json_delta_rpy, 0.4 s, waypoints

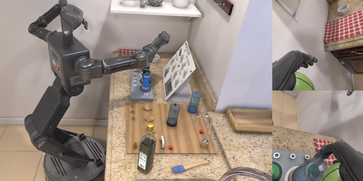R 551 -100 160, -1 0 -100, -43 90 0, 57, tips 15 11 124, 24 83 125, 6 83 125, -10 40 66, -22 39 60. L 260 405 250, 0 -1 -100, -100 0 0, 96, tips 15 12 123, 21 -106 124, 4 -106 125, -13 -107 122, -28 -104 102. Base. Camera -466 -1403 1022, 48 67 -57, 83 -55 7

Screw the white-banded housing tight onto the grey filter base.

{"right": {"position": {"x": 0.8, "y": -1.0, "z": -1.3}, "rotation": {"roll": -0.4, "pitch": -0.2, "yaw": -25.7}, "grip": 0.42, "thumb": {"thumb_x": -0.5, "thumb_y": 5.1, "thumb_z": 0.0}, "index": {"index_x": 0.2, "index_y": -2.6, "index_z": 0.0}, "middle": {"middle_x": 0.6, "middle_y": -3.1, "middle_z": 0.1}, "ring": {"ring_x": 0.0, "ring_y": 0.1, "ring_z": 0.1}, "little": {"little_x": 0.5, "little_y": -0.1, "little_z": -0.6}}, "left": {"position": {"x": 0.0, "y": -0.7, "z": 0.2}}, "base": {"forward": 0.2, "left": 0.0, "turn_left": 0.0}}
